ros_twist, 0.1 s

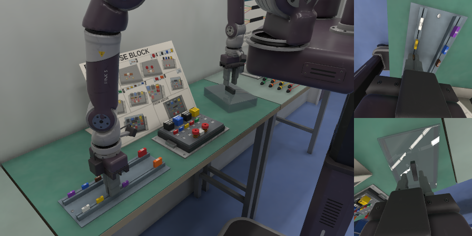R 345 -269 91, -1 0 -100, -49 -87 0, 32. L 344 450 33, 0 0 -100, 99 -16 0, 5. Base. Camera -96 810 554, 48 -72 -49, -83 -56 1

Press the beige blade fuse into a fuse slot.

right_twist: {linear: {x: 0.000, y: 0.000, z: 0.000}, angular: {x: 0.00, y: 0.00, z: 0.00}}
right_gripper: {position: 0.032}
left_twist: {linear: {x: 0.000, y: 0.000, z: 0.000}, angular: {x: 0.00, y: 0.00, z: 0.00}}
left_gripper: {position: 0.000}
cmd_vel: {linear: {x: 0.000, y: 0.000}, angular: {z: 0.00}}
